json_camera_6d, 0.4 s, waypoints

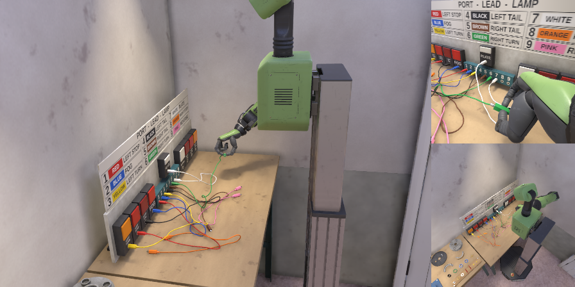R 39 61 1804, -13 99 -10, -99 -13 2, 1, tips 18 34 106, 18 56 109, 7 45 63, -10 43 56. Base. Camera 877, -4 -92 -39
{"arm": {"position": [0.039, 0.061, 1.804], "rotation": [-0.009, -0.105, -0.994, -0.992, -0.126, 0.022], "gripper": 0.001, "thumb": [0.018, 0.034, 0.106], "index": [0.018, 0.056, 0.109], "middle": [0.007, 0.045, 0.063], "ring": [-0.010, 0.043, 0.056]}, "base": [0.000, 0.000, 0.000]}

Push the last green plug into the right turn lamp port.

{"arm": {"position": [-0.021, 0.022, 1.881], "rotation": [-0.368, 0.102, -0.924, -0.905, -0.268, 0.330], "gripper": 0.000, "thumb": [0.020, 0.054, 0.095], "index": [0.023, 0.036, 0.094], "middle": [0.007, 0.045, 0.063], "ring": [-0.010, 0.043, 0.056]}, "base": [0.000, 0.000, 0.000]}
